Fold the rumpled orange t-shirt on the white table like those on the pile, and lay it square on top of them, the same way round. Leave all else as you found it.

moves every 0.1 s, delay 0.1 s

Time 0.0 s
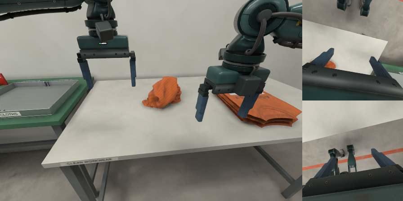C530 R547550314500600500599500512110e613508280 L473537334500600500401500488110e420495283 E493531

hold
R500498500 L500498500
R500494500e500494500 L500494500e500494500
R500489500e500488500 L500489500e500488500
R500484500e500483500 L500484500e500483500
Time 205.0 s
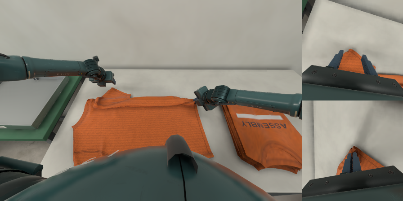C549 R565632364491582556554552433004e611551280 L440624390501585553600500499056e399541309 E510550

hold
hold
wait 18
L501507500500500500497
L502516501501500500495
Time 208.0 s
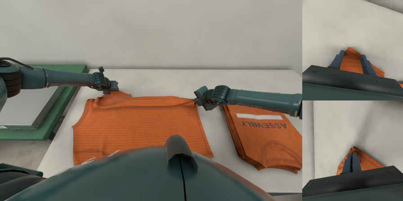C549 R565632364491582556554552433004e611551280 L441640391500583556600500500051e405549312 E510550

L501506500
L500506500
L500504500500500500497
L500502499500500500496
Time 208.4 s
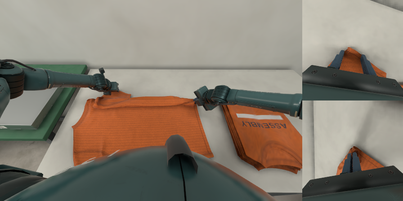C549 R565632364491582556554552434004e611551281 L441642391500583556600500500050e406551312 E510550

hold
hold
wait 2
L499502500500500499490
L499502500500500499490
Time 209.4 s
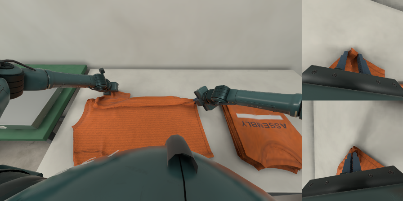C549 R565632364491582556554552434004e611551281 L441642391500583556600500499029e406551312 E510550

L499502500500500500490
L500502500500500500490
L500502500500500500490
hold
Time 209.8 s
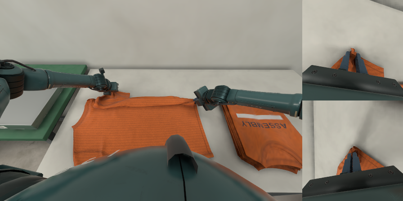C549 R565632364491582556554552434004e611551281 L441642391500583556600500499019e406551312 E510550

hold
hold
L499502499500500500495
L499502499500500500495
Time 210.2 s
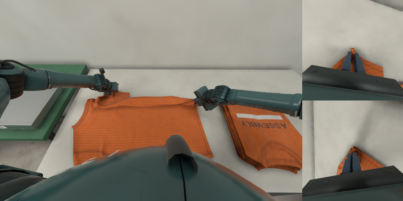C549 R565632364491582556554552434004e611551281 L441642391500583556600500499007e406551312 E510550

hold
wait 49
R500496503 L500496501500500500500
R499492506 L502490502502500500500
R499489509 L504481505504500499500
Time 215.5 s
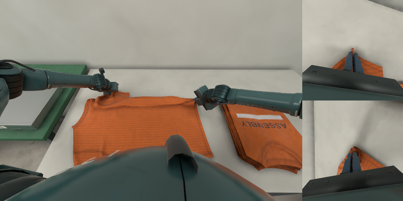C549 R565631364491582556554552434004e611551281 L441641391500582557600500499005e406551312 E510550

R499488511 L504477507505500500500
R500490513 L504475510506499500500e498490501
R500494514501500500500 L504476511506499500500
R499498516 L505477513506500500500
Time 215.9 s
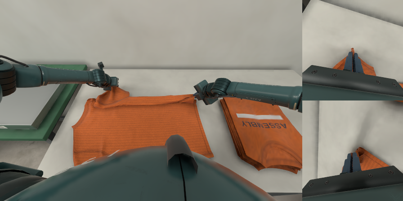C549 R565627369491582556554552434004e609548283 L443631395500578563600500500005e404548311 E510550

R499500516502500500500 L504479515506500500500
R500500517 L504481518506500500500
R501500517502500501500 L503482520505500500500
R500500518 L503484521505500500500
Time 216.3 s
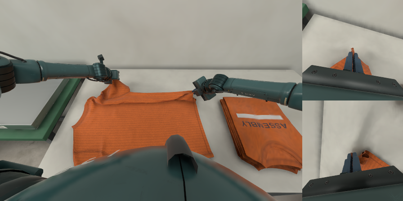C549 R565626376491581558554553435004e605549286 L445622401500572569600500500005e404546312 E510550

R500501519502500500500 L503484521505500500500
R500501520 L503487522505500500500
R500501519501500500500 L502488522504500500500
R500501516501500500500 L502492518503500500500e512498507
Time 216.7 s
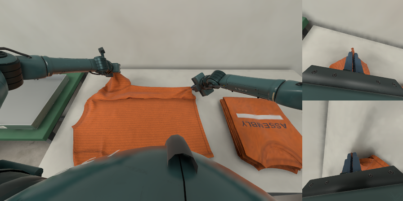C549 R565626384490580560554555436004e600551289 L446616409500568574600500500005e408545314 E510550

R500500512 L501493513503500500500
R500499506501500500500 L500497506
hold
hold
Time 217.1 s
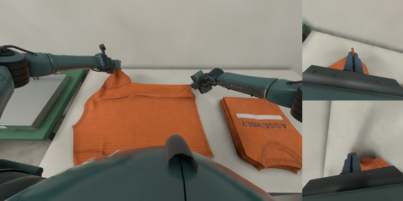C549 R565626389490579561554556437004e596553291 L447614415500565576600500499005e411545316 E510550

R501501500
hold
R500500500
hold
hold
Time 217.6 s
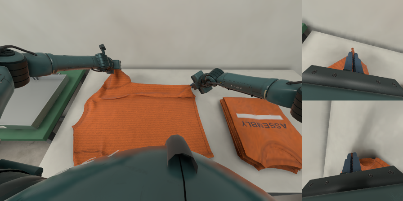C549 R565626389490579561554556437004e596553291 L447614415500565576600500499005e411545316 E510550

hold
R500501508501500500500 L500497506502500500500
R500502516502500501500 L500493511503500500500
R500503517502500501500 L501488512504500500500
R501501513 L501482509505501500500
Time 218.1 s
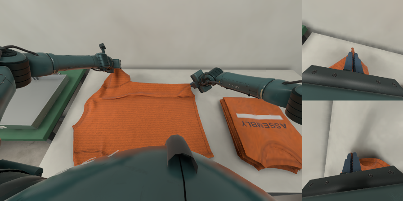C549 R565627392489578562554557438004e593554293 L447613417500563578600500500005e412545316 E510550

R501497506 L501478501502502500500
R500494500 L500477493499502500500
R500491497 L500477487498502500500
R500490495 L500479485497502500500e485481492
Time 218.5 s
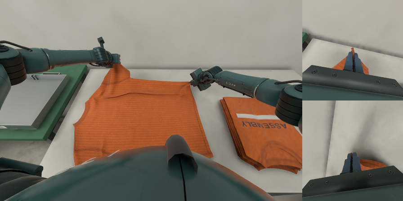C549 R565626395489577563553558438004e590555293 L447604418502561579600500497005e410542316 E510550

R500491495499500500500 L500481483497502500500
R501493494498500500500 L500483482497501500500
R500494492497500500500 L500485480496501500500
R500493491 L500485480496502500500
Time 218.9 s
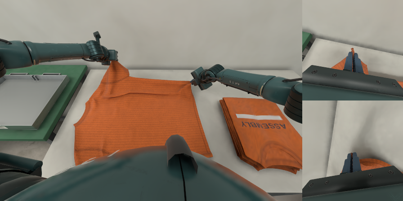C549 R565623393489578562553557437004e593553293 L447597411504564577600500495005e403536312 E510550

R500493490498500499500 L500488479496502500500
R500494490498500500500 L500490479497501501500
R500495491498500500500 L500492482497501501500
R500497493 L500495487
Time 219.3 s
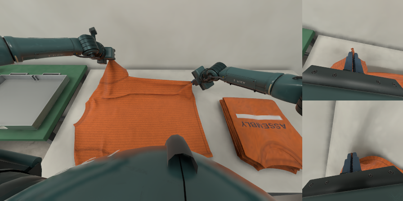C549 R565620389490580559554554436004e597549291 L447592402505568573600500493005e397532308 E510550

L500497494
hold
hold
hold
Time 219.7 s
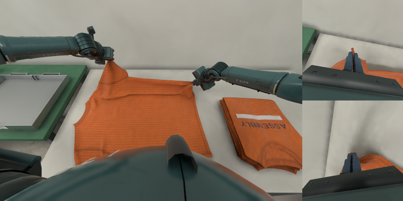C549 R565619387490581558554554435004e599548291 L447590399505569572600500493005e395531306 E510550

hold
hold
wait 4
R500500497 L500500493499501500500e496497496
R500501494499500500500 L500501485499502500500e492495492
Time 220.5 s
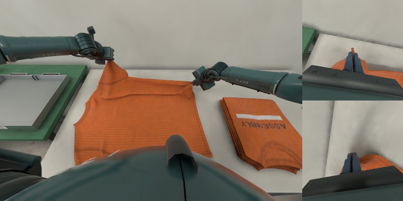C549 R565620387490581558554554435004e599548291 L447590398505569572600500492005e395531306 E510550

R500501491e504496500 L499501476499503500500
R500502490498500499500 L499503471499504500500
R500502489 L499504469499504500500
R500504489498500500500 L500506469499504500500
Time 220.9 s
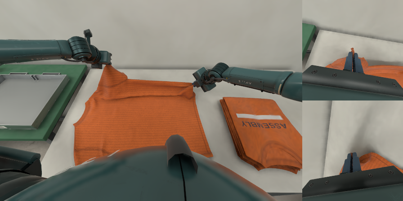C549 R565620383491582557554552434004e601546290 L447591388509571570599500488005e390530301 E510550

R500503490 L500507470499504500500
R499504489499500500500 L500509470498504500500
R500504489499500499500 L500511471499504500500
R500505490498500499500 L500512471499504500500
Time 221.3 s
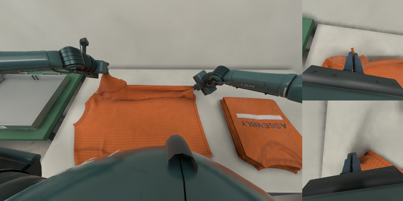C549 R565622378491583555554551433004e603546288 L447594375513572568598500482005e384532294 E510550

R500505491 L500515473500504500500
R500506491499500500500 L500517475500504500500
R500507490499500500500 L500520475500504500500e492505488
R500507491 L500521476499504500500e494504490
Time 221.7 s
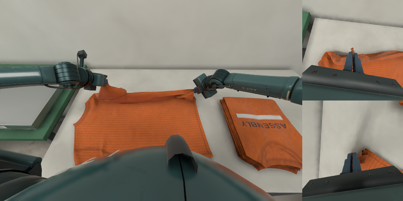C549 R565624374491584554554549432004e605546287 L447600364517572568597500476005e379535287 E510550

R499507491499500500500 L500521478500504500500e495505490
R499507491 L500522478500504500500
R500507491499500500500 L499523478500504500500
R500507492499500500500 L500521479500504500500
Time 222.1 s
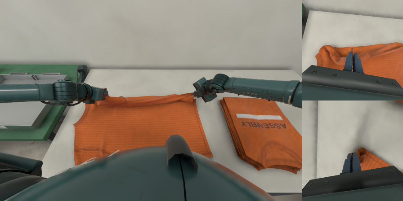C549 R565627371491584553554548432004e606547286 L447610354521572566596500470005e377538283 E510550

R500505494 L500515485
R500504496499500500500 L500509491
R500502498 L501506495e499508496
R500502498 L501506495499501500500e498512493
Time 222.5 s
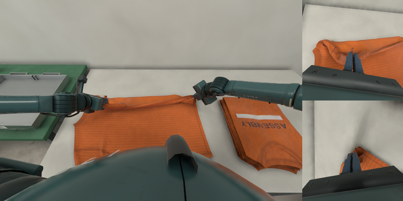C549 R565629368491585552554548431004e607548285 L446615348523572566595500468005e376540281 E510550

R500502498 L499506495e497513490
R500502498 L500505495e497515489
R500502498 L500506495e498515490
R500502498 L499506495501501500500e498515488
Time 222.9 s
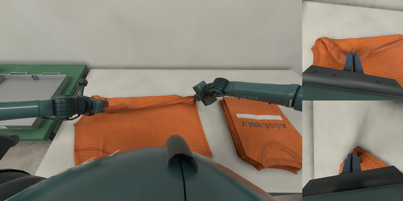C549 R565630368491585552554548431004e607548285 L447618346523573565594499467005e375545277 E510550

R500502498 L500505495e498516487
R500503497499500500500 L500506494e499517487
R500503497 L500507495e500518487
R500502498 L499507495500501500500e501519485
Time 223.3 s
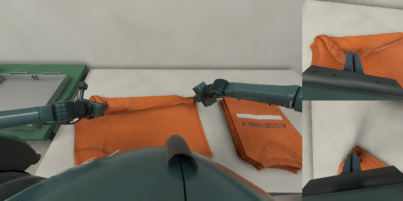C549 R565631367491585551555547431004e607548284 L447620344524572565594500466005e374552272 E510550

R500502498 L499507494e500518483
R500503498 L499507494e501517484
R500503497 L499507495e502518484
R500504496499500499500 L499511492500501500500e505527475
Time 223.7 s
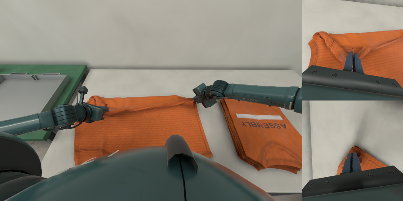C549 R565632366491586551554547430004e608549284 L447623341525572565594500465005e374560266 E510550

R499506494 L499518486e510537463
R499509493499500500500 L498524483500501500500e515540456
R500510492499500500500 L497526482e518537456
R500509493 L498523485500501501500e517528464
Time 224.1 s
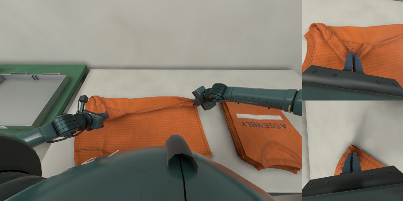C549 R565635363492586550555546430004e608550284 L446631335526572564593499463005e378573252 E510550

R499507495499500500500 L499517489500502501500e514519475
R500504498 L500509494e508509486
hold
L500501500
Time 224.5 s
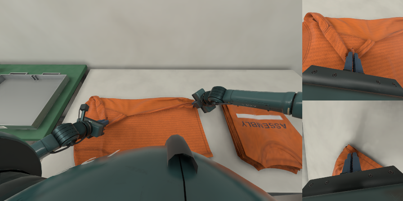C549 R564638361492587549555545429004e608551283 L446637331527572564592500461005e383582240 E510550

hold
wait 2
L500498500
R500499500 L500492503e502502499
R499497501 L500484508501499499500e504505498
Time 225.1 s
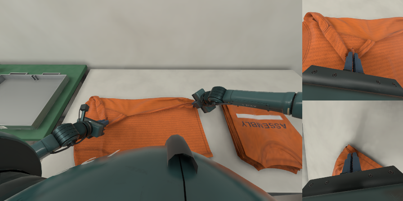C549 R564638361492587549555545429004e608551283 L446637331527572564592500461005e383582240 E510550

R498495503 L500476513502499499500
R497495505 L499470517502499499500
R498495506 L499468521503499499500
R498494506 L499470524503498499500
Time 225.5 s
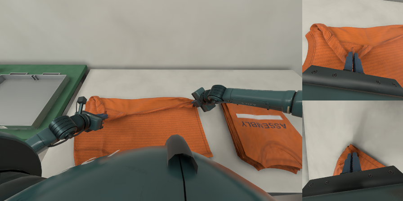C549 R564636363492587549555545429004e607551284 L446628336527570566593499463005e384582242 E510550

R498494506 L499471526503498499500
R498495506 L499474527502499499500
R498494507 L499477529502498500500
R498493509 L499479532501497500500
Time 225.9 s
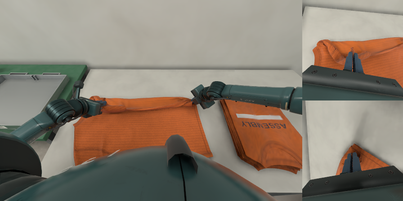C549 R563634365492587549555545429004e606550285 L445616347526568569594499465005e383582251 E510550

R497493510 L499481533500497499500
R497494510 L498483533500497499500e507501531
R498495511 L498486534500496500500e508498532
R499496512 L498489536500496500500e511500532
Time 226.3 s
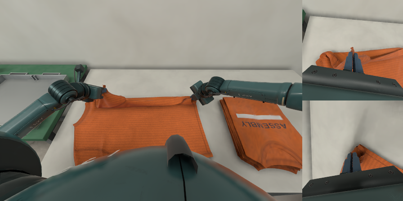C549 R562630369492587549555545430004e604548287 L445608361524567571595499469005e386583264 E510550

R499497513 L499494537500496500500
R500499514 L499498537499497500500
R500500516 L500500537498497501500
R501501516 L500503535497497501500
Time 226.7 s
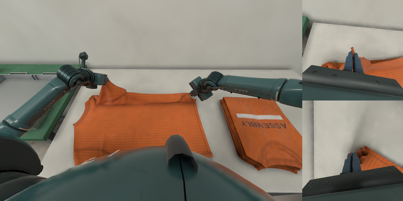C549 R561629375491587549555545430004e601549289 L445605377519568571597499474005e393584277 E510550

R500501514 L500504528497497501500
R500500510 L499504519
R500500505 L499502509500499500500
L500501503
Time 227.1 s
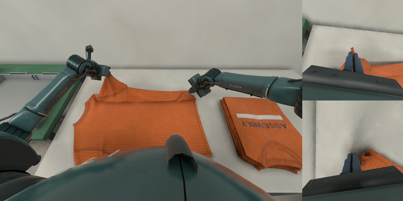C549 R561629380491587549555545430004e596551292 L445606389516571569598500478005e400584287 E510550

hold
hold
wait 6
R500500501 L500500501
R500500505 L500500506499499500500
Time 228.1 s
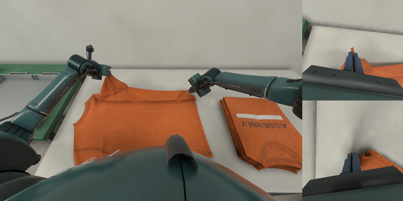C549 R562629381491587549555545430004e596551292 L445606390516570569598500479005e401585288 E510550

R500501510 L501501513498499501500
R501502516499500499500 L500504520497498501500
R502503520 L500506525496498501500
R502503520 L500509526496498501500
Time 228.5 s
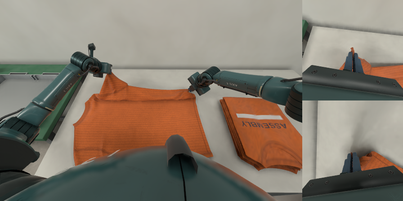C549 R562629385492587549555545429004e592553294 L445607395514572568598500480005e405584292 E510550

R502504520 L500511526497497500500
R502505519 L500514524498497500500
R501508517500501499500 L499516522498498501500
R501507513 L499514516
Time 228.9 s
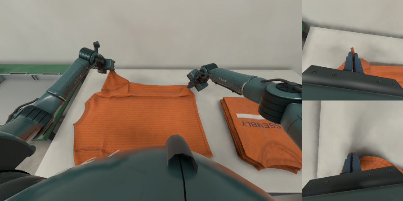C549 R562630392491587548555545430004e580558297 L445611405511575565599500483005e413582301 E510550

R500506506 L499510510499499500500
Re480504501 L499505505
L500501502500499500500
hold
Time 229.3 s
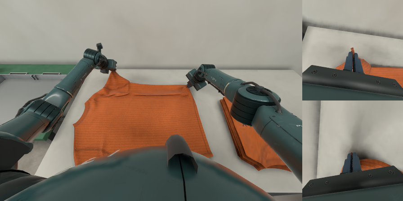C549 R563633397492587549555545429004e566562298 L444616411510577563599500485005e418580304 E510550

hold
hold
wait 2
R500495500 L500494494501500500500
R500491495 L500487486502501500500
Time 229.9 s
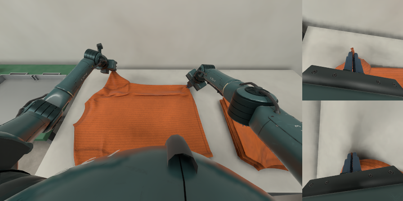C549 R563633397492587549555545429004e565562298 L444617411509577563599500486005e418580304 E510550

R501489487500500501500e552482495 L499480478504502500500
R500489483 L500478473505502499500
R500490482 L500481468505502499500
R499492482500499501500 L500487466505502499500
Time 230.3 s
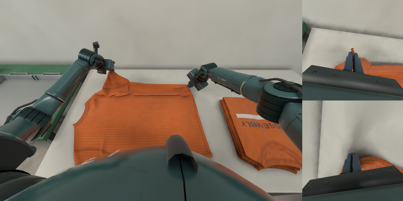C549 R563630393492587549555545429004e582556296 L444610404511574566599500484005e410583297 E510550

R499495481 L500493464504503499500
R499497480 L500497462503504499500e477505469
R499497480 L500499462502504500500
R500498480 L500500462502504500500
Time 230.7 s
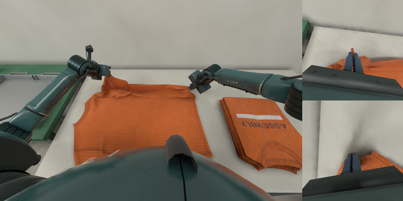C549 R562627384491587549555545430004e593551293 L444605387515569571598500479005e399585285 E510550

R500500481 L500503462502504499500
R500502482 L500508463501504499500
R500504483 L500515466500504500500
R500505484 L500521469500504500500
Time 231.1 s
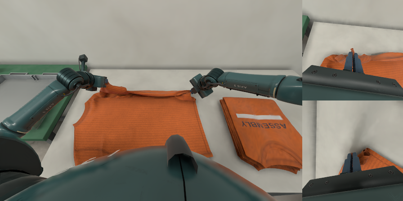C549 R563627376492587549555545429004e600548290 L444607371520567572596500474005e390584272 E510550

R501507485 L501526471500503500500
R501508486 L500528472500503500500
R501510486 L500529474500503500500
R501510487e505501496 L500530477e497501478
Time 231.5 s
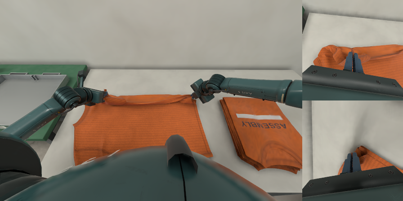C549 R563630370492587549555545429004e604548287 L444617358523567571595500469004e385583260 E510550

R501511488e504502497 L500533480500502500500e501504481
R502511490e504504496 L500534483e503506483
R501511492e503505497 L500528487e504506487
R501508495e501503498 L500519492500501500500e504505491
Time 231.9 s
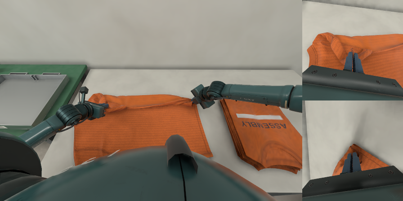C549 R563634365492587549555545429004e606549286 L444628350525567570594500466004e385584251 E510550

R500504498 L500509496
R500501499 L500504499
hold
hold
